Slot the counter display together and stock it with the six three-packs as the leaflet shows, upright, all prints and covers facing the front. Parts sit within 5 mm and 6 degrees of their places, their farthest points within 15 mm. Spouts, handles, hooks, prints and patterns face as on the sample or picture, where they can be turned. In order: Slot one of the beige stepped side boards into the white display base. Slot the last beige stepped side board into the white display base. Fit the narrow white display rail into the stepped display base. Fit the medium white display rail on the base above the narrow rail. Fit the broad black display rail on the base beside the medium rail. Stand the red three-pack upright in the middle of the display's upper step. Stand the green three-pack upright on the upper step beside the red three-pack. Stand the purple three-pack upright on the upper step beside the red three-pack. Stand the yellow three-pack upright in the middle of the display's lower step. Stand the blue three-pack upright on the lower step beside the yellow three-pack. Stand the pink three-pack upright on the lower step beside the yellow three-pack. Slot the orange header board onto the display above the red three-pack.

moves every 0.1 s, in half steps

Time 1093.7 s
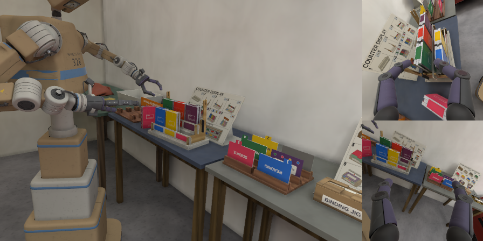C516 R453551476572520567569465436126t500426646i500574647e348540425 L469562630580551468443545431049t500533646i500468647e367509681

hold
hold
hold
B501498500
B505491500
B511481501
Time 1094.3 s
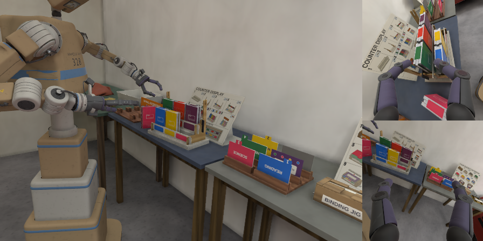C516 R454551475572520567569465436126t500426646i500574647e349540423 L469562629580551468443545431049t500533646i500468647e368509680

B518471501
B523463500
B527455500
B531449501
B533445501
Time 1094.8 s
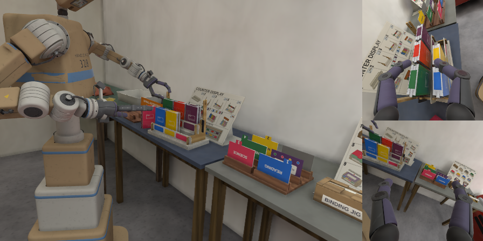C516 R470551456572520567569465437126t500426646i500574647e364540405 L485562610580551468444545431049t500533646i500468647e384509661

B534443501
B535442501
B534445501
B533447500
B529452500
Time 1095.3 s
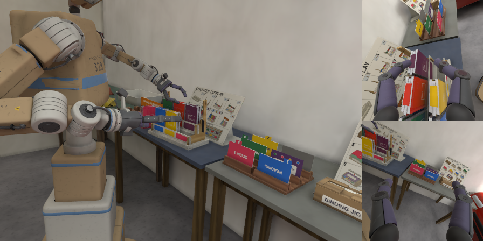C516 R493551430571520567569465437126t500426646i500574647e387540378 L507562584580551469444545431049t500533646i500468647e406509635

B525458501
B520466501
B515476500
B509487500
hold
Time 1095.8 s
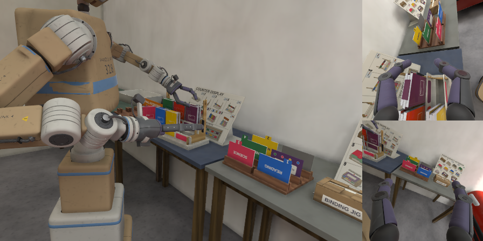C516 R505551415571520567569465437126t500426646i500574647e399540364 L519562569580552469444545431049t500533646i500468647e417509621

hold
hold
hold
hold
hold
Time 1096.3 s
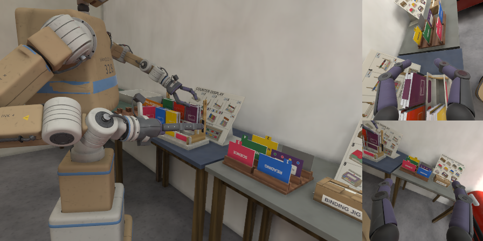C516 R505551416571520567569465437126t500426646i500574647e400540364 L519562570580551469444545431049t500533646i500468647e417509621

hold
hold
L492496524499494498500
L487494549501488497500
L479492575500482496500
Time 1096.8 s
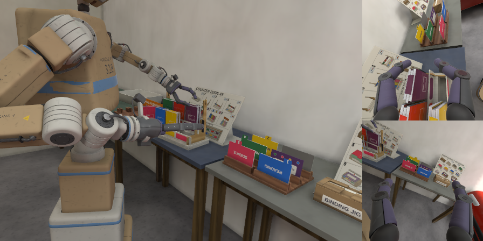C516 R505551416571520567569465437126t500426646i500574647e399540364 L518562575582551472447545428049t500533646i500468647e415507621

L472488588499478494500
L465486596499474494500
L462486597501472493500
L456486596501472493500
L451486594501472493500
